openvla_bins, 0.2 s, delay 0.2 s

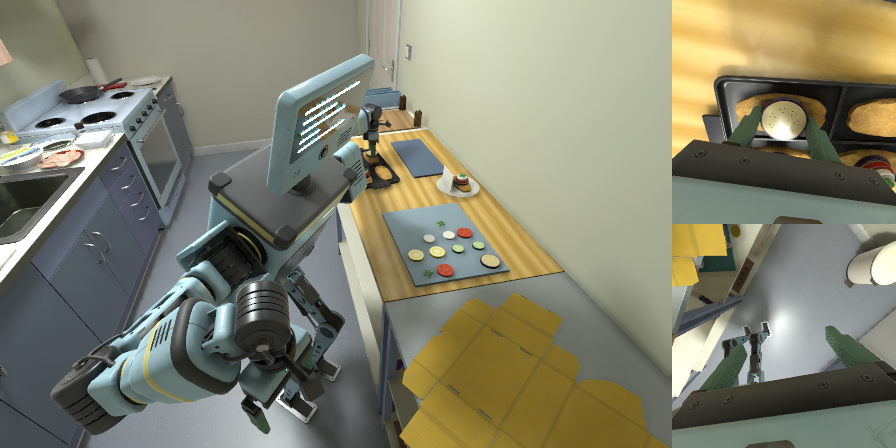R -84 283 564, 6 78 62, -52 56 -65, 110. L 182 -361 1693, 6 78 62, 9 61 -79, 60. Base. Camera 823, -6 -78 -62

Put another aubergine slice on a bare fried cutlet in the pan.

128 128 128 128 128 128 255 126 128 131 128 128 128 136 128 128 128
